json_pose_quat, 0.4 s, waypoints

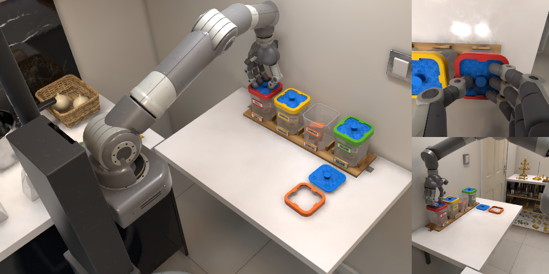R 765 96 163, 0 0 -100, 4 100 0, 32, tips 0 -27 175, 30 24 177, 0 28 178, -30 24 177. Camera -301 -829 1193, 46 58 -67, 71 -70 -11
{"arm": {"position": [0.765, 0.096, 0.163], "rotation": [0.001, -0.021, -1.000, -0.001], "gripper": 0.032, "thumb": [0.000, -0.027, 0.175], "index": [0.030, 0.024, 0.177], "middle": [0.000, 0.028, 0.178], "ring": [-0.030, 0.024, 0.177]}}

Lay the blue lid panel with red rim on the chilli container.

{"arm": {"position": [0.765, 0.096, 0.173], "gripper": 0.034, "thumb": [0.000, -0.029, 0.175], "index": [0.030, 0.026, 0.178], "middle": [0.000, 0.029, 0.178], "ring": [-0.030, 0.026, 0.178]}}
